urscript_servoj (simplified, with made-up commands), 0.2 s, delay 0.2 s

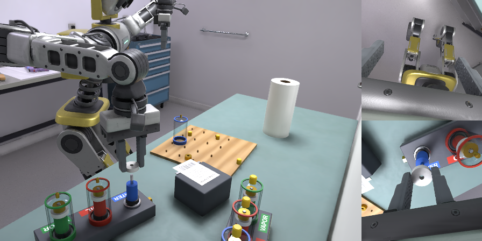R joints 64 115 -68 95 -79 87 -139, 223 -606 141, 0 1 -100, -86 -51 -1, 30. L joints 125 40 -82 126 -49 97 -89, 254 115 287, 0 0 -100, 0 -100 0, 110. Torso joints 377. Base. Camera 311 -1145 476, 2 92 -39, 100 0 5
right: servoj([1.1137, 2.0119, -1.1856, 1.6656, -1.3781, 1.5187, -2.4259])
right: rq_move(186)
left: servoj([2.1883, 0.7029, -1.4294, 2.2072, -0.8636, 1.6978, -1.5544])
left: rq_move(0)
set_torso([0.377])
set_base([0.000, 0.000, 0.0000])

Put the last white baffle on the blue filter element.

right: servoj([1.1112, 2.0115, -1.1982, 1.6633, -1.3806, 1.5042, -2.4298])
right: rq_move(206)
set_base([0.000, 0.000, 0.0003])
